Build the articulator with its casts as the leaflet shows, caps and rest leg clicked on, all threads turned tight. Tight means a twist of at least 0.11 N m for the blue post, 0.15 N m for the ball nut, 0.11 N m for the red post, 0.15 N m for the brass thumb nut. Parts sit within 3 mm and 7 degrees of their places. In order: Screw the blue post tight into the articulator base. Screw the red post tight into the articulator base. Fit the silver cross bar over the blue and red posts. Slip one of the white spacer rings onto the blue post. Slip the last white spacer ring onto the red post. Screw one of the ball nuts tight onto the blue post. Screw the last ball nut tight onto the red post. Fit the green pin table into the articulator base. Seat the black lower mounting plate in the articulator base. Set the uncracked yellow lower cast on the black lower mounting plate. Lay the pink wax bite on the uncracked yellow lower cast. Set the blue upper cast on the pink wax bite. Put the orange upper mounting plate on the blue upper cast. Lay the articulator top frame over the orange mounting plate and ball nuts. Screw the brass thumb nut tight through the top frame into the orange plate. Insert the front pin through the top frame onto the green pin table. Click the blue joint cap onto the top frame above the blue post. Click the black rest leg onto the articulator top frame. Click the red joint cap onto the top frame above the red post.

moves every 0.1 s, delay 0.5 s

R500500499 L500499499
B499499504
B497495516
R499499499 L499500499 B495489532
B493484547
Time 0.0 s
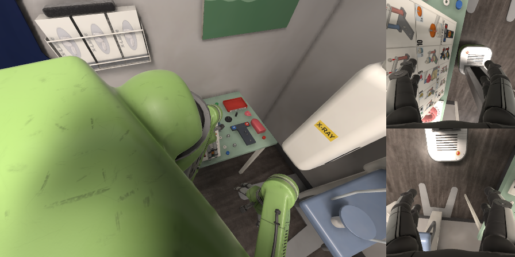C555 R562665270500600500456500590126t518426647i518574647m482574647r482426647e537617199 L519665340500600500544500410126t518574647i518426647m482426647r482574647e488630275 E564555

B491480559
B490478567
B490476572
B490475574
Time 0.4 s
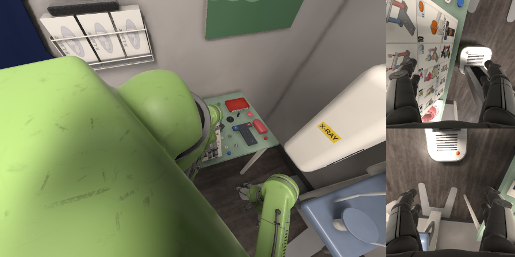C555 R562665269500600500456500590126t518426647i518574647m482574647r482426647e537617197 L519665339500600499544499410126t518574647i518426647m482426647r482574647e488630273 E564555

B490476572
B491479565
B492482554
B494486541
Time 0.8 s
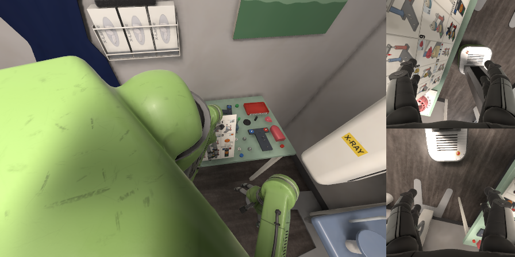C555 R562664270500600500456500590126t518426647i518574647m482574647r482426647e537617199 L519665340500600500544500410126t518574647i518426647m482426647r482574647e489630275 E564555

B496492526
B499497511
B501500507
B505501513
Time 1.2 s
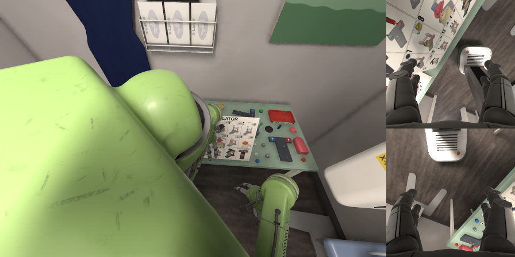C555 R562665270500600500456500590126t518426647i518574647m482574647r482426647e537617199 L519665340500600500544500410126t518574647i518426647m482426647r482574647e488630275 E564555

B508502525
B512503536
B515504546
B518505555
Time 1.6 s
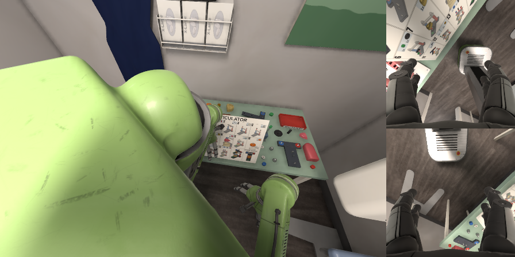C554 R562664270500600500456500590126t518426647i518574647m482574647r482426647e537617199 L519665340500600500544500410126t518574647i518426647m482426647r482574647e488630276 E564555

B520505562
B522506568
B523507574
B525507578
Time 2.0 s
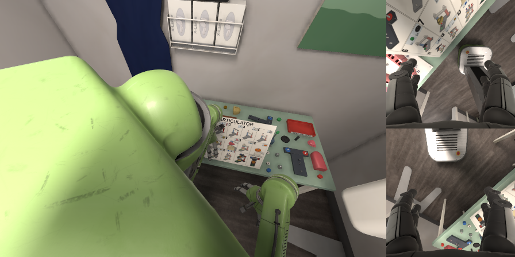C555 R562664270500600500456500590126t518426647i518574647m482574647r482426647e537617199 L519665340500600500544500410126t518574647i518426647m482426647r482574647e489630275 E564555

B526507581
B526508583
B526508584
B526508582
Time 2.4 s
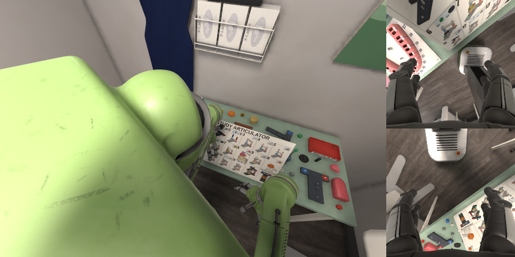C555 R562665270500600500456500590126t518426647i518574647m482574647r482426647e536617199 L519665340500600500544500410126t518574647i518426647m482426647r482574647e488630275 E564555

B526507579
B525507576
B523506571
B520506564
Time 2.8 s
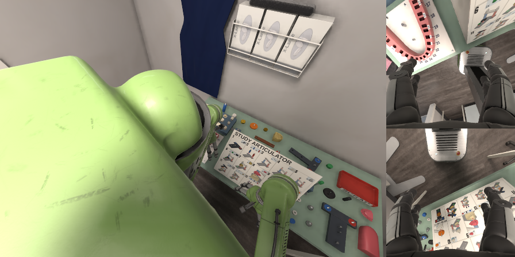C555 R562665270500600500456500590126t518426647i518574647m482574647r482426647e536617199 L519665340500600500544500410126t518574647i518426647m482426647r482574647e488630275 E564555

B518505557
B515504549
B513503540
B510502529
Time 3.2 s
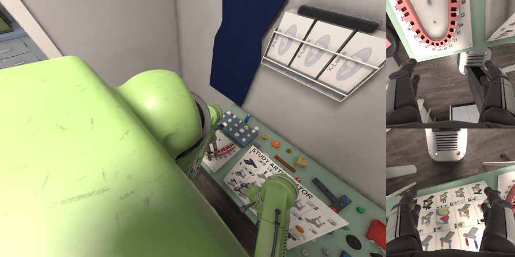C555 R562665270500600500456500590126t518426647i518574647m482574647r482426647e536617199 L519665339500600500544500410126t518574647i518426647m482426647r482574647e488630275 E564555

B507502520
hold
hold
hold
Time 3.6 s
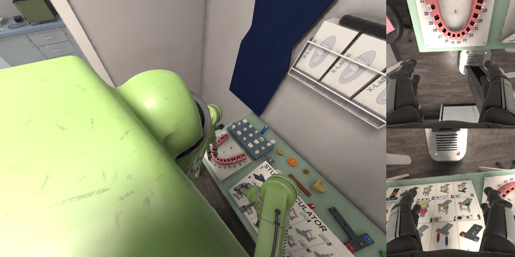C555 R562665270500600500456500590126t518426647i518574647m482574647r482426647e536617198 L519665339500600500544500410126t518574647i518426647m482426647r482574647e488630274 E564555

hold
hold
hold
hold
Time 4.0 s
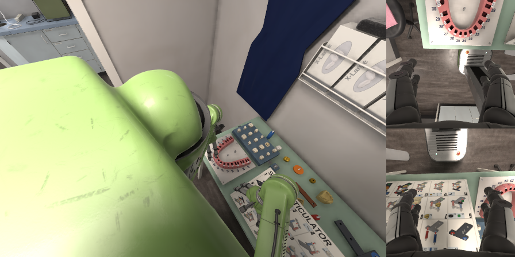C555 R562665270500600500456500590126t518426647i518574647m482574647r482426647e536617198 L519665339500600500544500410126t518574647i518426647m482426647r482574647e488630274 E564555

E488500
E464500
E432501
E399501
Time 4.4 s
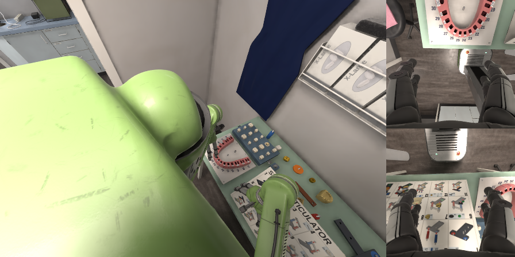C555 R562665270500600500456500590126t518426647i518574647m482574647r482426647e537617199 L519665340500600500544500410126t518574647i518426647m482426647r482574647e488630275 E564555

E371502
E353502
E346502
E352502
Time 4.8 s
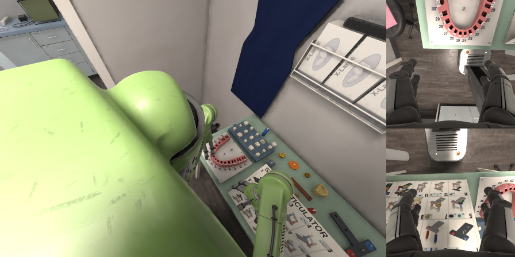C555 R557665277500600500446500584126t518426647i518574647m482574647r482426647e540617203 L506665341500600500554500416126t518574647i518426647m482426647r482574647e483630273 E557555

E369501
E396501
E431501
hold
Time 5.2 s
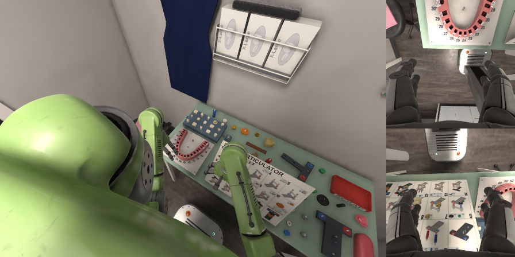C555 R523664300500600500409500541126t518426647i518574647m482574647r482426647e549617229 L446665326500600500591500459126t518574647i518426647m482426647r482574647e463630256 E524555

hold
hold
hold
hold
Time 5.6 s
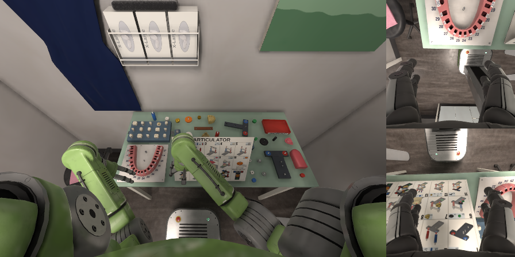C555 R489664302500600500400500494126t518426647i518574647m482574647r482426647e545617251 L408665289500600500600500506126t518574647i518426647m482426647r482574647e456630236 E496556

hold
hold
hold
hold
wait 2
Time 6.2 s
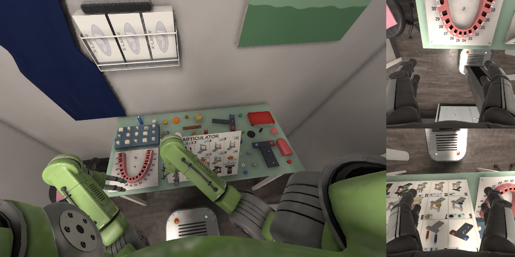C555 R485664301500600500401500488126t518426647i518574647m482574647r482426647e544617254 L405665284500600500599500512126t518574647i518426647m482426647r482574647e456629233 E493556

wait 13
R501499500 Lt500499500i500501500m500501500r500499500
R501496504500503500500t500506500i500494500m500494500r500506500 L501500501500504500500t500494500i500506500m500506500r500494500
R501492509500507500500t500512500i500489500m500489500r500511500 L500501504500508500500t500488500i500512500m500512500r500488500
R501486519500513500500t500511500i500489500m500489500r500511500 L500503508500515500500t500489500i500512500m500512500r500488500
R502481528500520500500t500509499i500490499m500489499r500510499 L499504512500523500500t500491500i500511500m500511500r500489500
R506473538500527500500t500506500i500489500m500489500r500511500e485487520 L499505516500531500500t500494500i500511500m500511500r500489500
R512468543500531500500t500505500i500489500m500489500r500511500e486487524 L499506519501536500500t500495500i500511500m500511500r500489500e492496508
R521466544501533500500t500505500i500488500m500488500r500512500e491485524 L498507521501538500500t500495500i500511500m500511500r500489500e492495509
R530469541501534500500t500507500i500489498m500489498r500511498e497484521 L499507521501539500500t500493500i500511497m500511497r500489497
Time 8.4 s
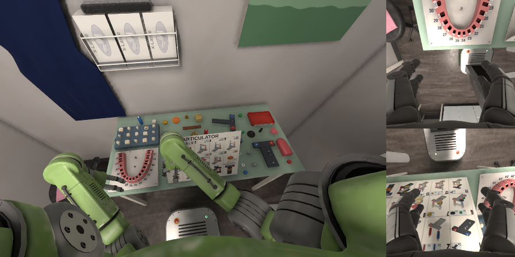C555 R485661306500600500400500498110t518437647i518563647m482563647r482437647e542615256 L405665286500600500600500500110t518563647i518437647m482437647r482563647e455630234 E493556

R539479540500535500500t500508500i500489493m500489493r500511493e501490520 L499506520501539500500t500492500i500511493m500511493r500489493
R543487540500535500500t500508500i500488487m500488487r500512487e504495520 L500506519501539501500t500491500i500512487m500512487r500488487
R546493539501535499500t500509497i500488486m500488486r500512486 L499506520500539501500t500491497i500512487m500512487r500488487
R547494538501534499500t500509494i500489491m500489491r500511491 L499507520500539500500t500491493i500511491m500511491r500489491
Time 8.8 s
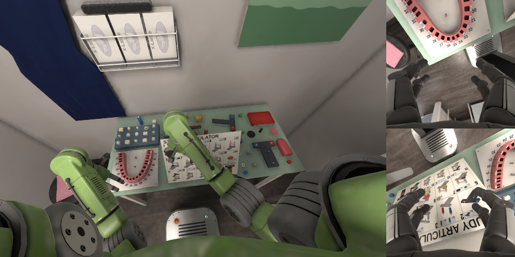C556 R490650322500600500408500540090t518444647i518550647m482550647r482450647e537609265 L404669293501600500588499452089t518555647i518450647m482450647r482550647e452629237 E493556

R548494537501534500500t500509491i500489496m500490496r500511496 L498507520501539500500t500492490i500503496m500503496r500497496
R547495535501533500500t500510488i500490499m500490499r500510499 L499507520501539500500t500489487i500502499m500502499r500498499
R542498529501529499500t500511489i500488499m500488499r500512499 L499506520501539500500t500489490i500503499m500503499r500497499
R535500523501524499500t500509494i500494500m500494500r500506500 L499506520500539500500t500491494
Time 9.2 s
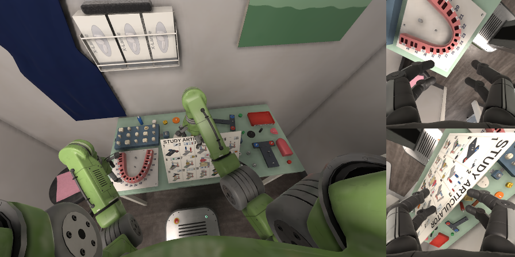C556 R507643340500600499440500580063t518455646i518534635m482534635r482466635e538605274 L403672302500600500548500412062t518545646i518466635m482466635r482534635e448628242 E493556

R524502515501516499500t500507498i500495500m500495500r500505500 L499506520500539500500t500495502i500513495m500513495r500487495
R515503508500510500500t500505500i500496500m500496500r500504500 L498506520501539500500t500507504i500501500m500501500r500499500
R506502503t500505500 L498507520501540500500t500502499
Rt500507500 L498507520501540500500t500498497
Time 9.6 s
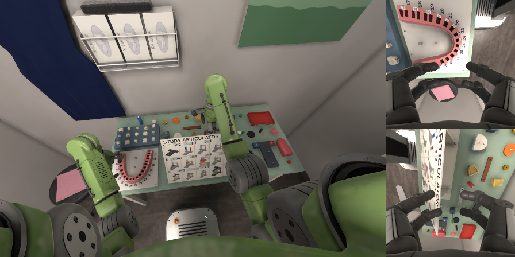C556 R526641354499600499482500598037t518468633i518521631m482521631r482479631e542601282 L403675311500600500493500400043t518531632i518471631m482471631r482529631e444627248 E493556

R500499498501500499500t500507500 L499507519501539500500
R500499498t500506500 L499506519501537500500
Rt500502498i500497498m500497498r500503498 L499505517501533501500
Rt500506496i500489494m500489494r500511494 L499504514501528501500
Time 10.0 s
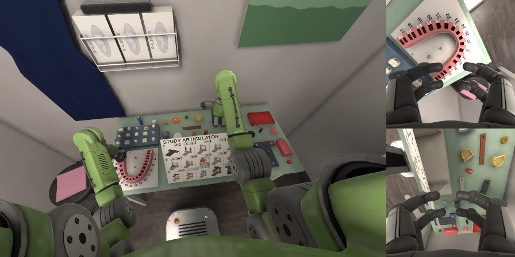C556 R533642359499600499500501600023t518476631i518516631m482516631r482484631e544600285 L402678320500600500439500420039t518531634i518476630m482476630r482524630e441626254 E493556

Rt500501500i500501500m500501500r500499500 L500503509500520500500
L500501505500512500500
hold
hold
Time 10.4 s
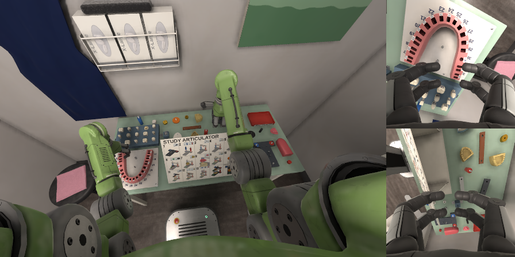C556 R533642359500600500500500600015t518484631i518514630m482514630r482486630e544601285 L401681328500600500407500463036t518527631i518474630m482474630r482526630e438624261 E493556

hold
hold
hold
hold
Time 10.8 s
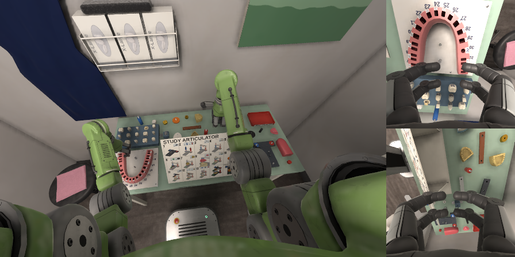C556 R533642359500600500500500600013t518485630i518514630m482514630r482486630e544601285 L401682331500600500402500482036t518527631i518474630m482474630r482526630e437623263 E493556

hold
R501499498 L501499499
L501499499500501500500
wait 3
B506502496
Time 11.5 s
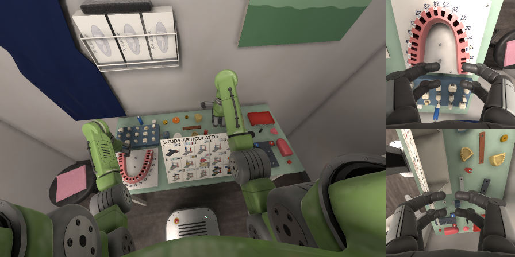C556 R533642359500600500500500600014t518485630i518515630m482515630r482485630e544601285 L401682331500600500402500482036t518527631i518474630m482474630r482526630e437624263 E493556

B516505490
B528508483
L499502503 B538511477
B545513473
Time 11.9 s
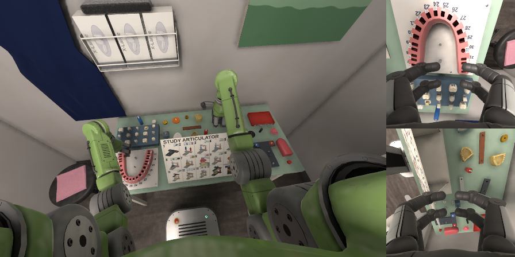C556 R533642359500600500500500600014t518485630i518515630m482515630r482485630e544601285 L401682331500600500401500483036t518527631i518474630m482474630r482526630e437623263 E493556

B549515471
B549514470
B546513472
B540511476
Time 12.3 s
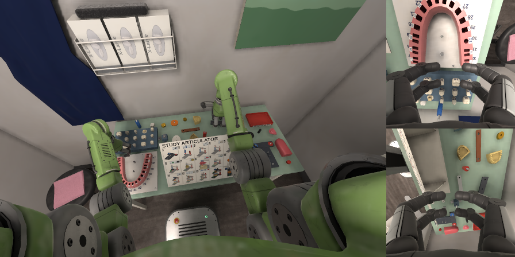C555 R533642360500600500500500600014t518485630i518515630m482515630r482485630e543601288 L401682333500600501402500483036t518527631i518474630m482474630r482526630e436624266 E493556

B531509481
B520506487
hold
hold
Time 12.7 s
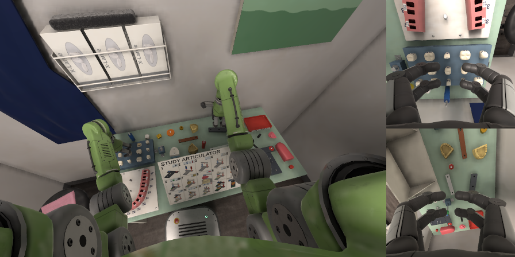C556 R534643358500600500500500600014t518485630i518515630m482515630r482485630e545600283 L402683330500600499401500483036t518527631i518474630m482474630r482526630e439623262 E493556

hold
hold
hold
hold
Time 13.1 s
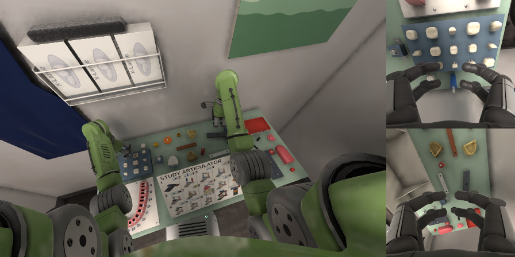C556 R534643357500600500500500600014t518485630i518515630m482515630r482485630e545600282 L401682329500600499402500483036t518527631i518474630m482474630r482526630e438623260 E493556

hold
hold
hold
hold
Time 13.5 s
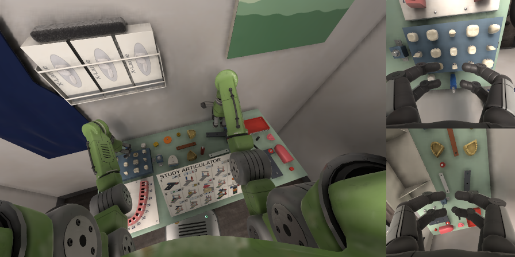C555 R533642359500600500500500600014t518485630i518515630m482515630r482485630e544601286 L401682332500600500402500483036t518527631i518474630m482474630r482526630e437624264 E493556

hold
L499497504
L497496512501500500500
L494497522502500501500
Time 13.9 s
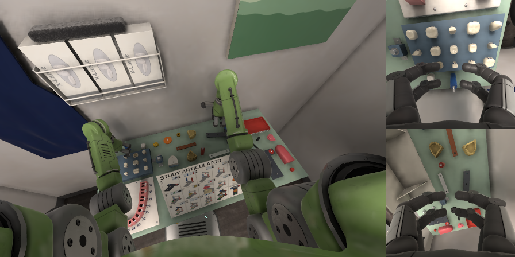C556 R533642358500600500500500600014t518485630i518515630m482515630r482485630e544601284 L401682331500600500401500483036t518527631i518474630m482474630r482526630e438623262 E493556

L491500531503500501500
L487505541505500501500
L485510546506500501500
L487513542505500501500
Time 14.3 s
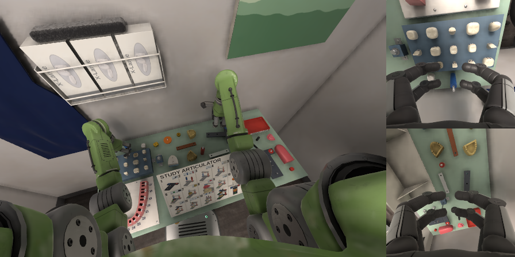C555 R533642359500600500500500600014t518485630i518515630m482515630r482485630e544601285 L400681334500600500401500483036t518527631i518474630m482474630r482526630e436623265 E493556

L489513534505500501500
L493511523
L497507513503500501500
L500503504
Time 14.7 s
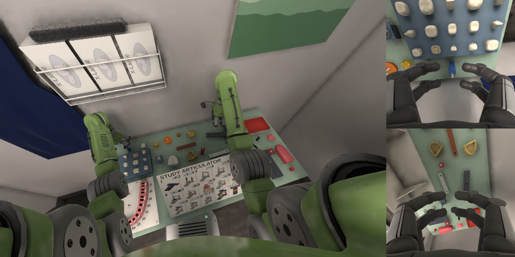C556 R533642359500600500500500600014t518485630i518515630m482515630r482485630e544601285 L395684349499600505402500483036t518527631i518474630m482474630r482526630e431620277 E493556

hold
L500499499
hold
hold
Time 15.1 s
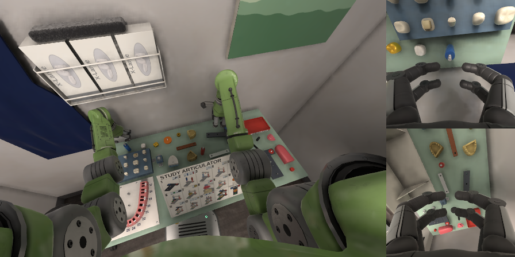C556 R533642358500600500500500600014t518485630i518515630m482515630r482485630e544601284 L392689360498600509401500483036t518527631i518474630m482474630r482526630e427617285 E493556

hold
hold
hold
hold
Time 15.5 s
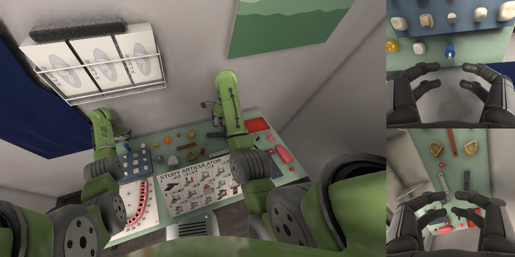C556 R533642358500600500500500600014t518485630i518515630m482515630r482485630e544601285 L392689361498599510401500483036t518527631i518474630m482474630r482526630e427617286 E493556

hold
hold
L501501499
hold
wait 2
